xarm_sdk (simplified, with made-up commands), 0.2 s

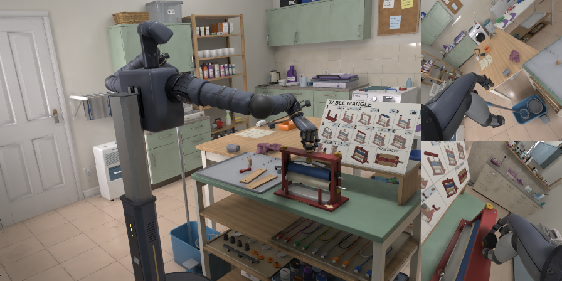R 456 -556 248, 0 0 -100, -19 -98 0, 24, tips 15 20 124, 16 74 125, 7 45 63, -10 42 56, -22 41 51. L 412 345 511, 0 1 -100, -100 0 0, 75, tips 15 -2 125, 24 -92 125, 6 -92 126, -10 -40 66, -21 -40 59. Base. Camera -816 -1355 701, 63 73 -26, 74 -67 -8
right.set_servo_cartesian([456.3, -555.9, 247.6, 179.9, -0.1, -10.9])
right.set_gripper_position(216)
right.move_thumb(14.6, 20.0, 124.5)
right.move_index(15.6, 73.7, 125.3)
right.move_middle(6.5, 45.2, 62.9)
right.move_ring(-10.2, 41.6, 56.3)
right.move_little(-22.0, 41.2, 51.1)
left.set_servo_cartesian([412.3, 345.2, 511.2, 179.9, 0.4, -90.1])
left.set_gripper_position(666)
left.move_thumb(15.4, -1.8, 124.6)
left.move_index(23.8, -91.9, 125.3)
left.move_middle(6.2, -92.1, 125.6)
left.move_ring(-10.0, -40.2, 66.3)
left.move_little(-21.0, -39.6, 59.4)
base.move(0.0, 0.0, 0.0)

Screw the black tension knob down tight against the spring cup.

right.set_servo_cartesian([454.9, -556.6, 247.8, 179.9, 0.0, 12.3])
right.set_gripper_position(256)
right.move_thumb(15.3, 16.1, 124.5)
right.move_index(15.4, 75.5, 125.4)
right.move_middle(6.5, 43.7, 69.0)
right.move_ring(-10.2, 40.1, 60.8)
right.move_little(-21.0, 39.2, 55.1)
left.set_servo_cartesian([410.5, 345.2, 511.8, 180.0, 0.4, -90.1])
left.set_gripper_position(667)
left.move_thumb(15.4, -1.7, 124.6)
left.move_index(23.8, -91.9, 125.2)
left.move_middle(6.2, -92.2, 125.6)
left.move_ring(-10.0, -40.3, 66.0)
left.move_little(-21.4, -39.5, 58.7)
